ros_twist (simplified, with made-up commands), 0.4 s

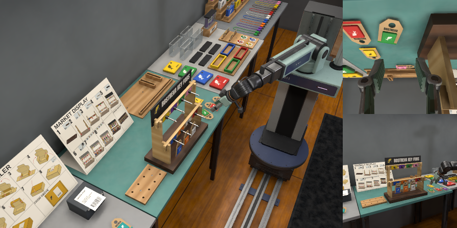R 565 -351 916, -3 -60 -80, 100 -2 -2, 48. Base. Camera 1893 95 2148, -64 -35 -68, -48 88 0

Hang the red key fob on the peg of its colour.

twist: {linear: {x: -0.157, y: -0.058, z: -0.071}, angular: {x: 0.96, y: -0.04, z: 0.02}}
gripper: {position: 0.048}
cmd_vel: {linear: {x: 0.000, y: 0.000}, angular: {z: 0.000}}
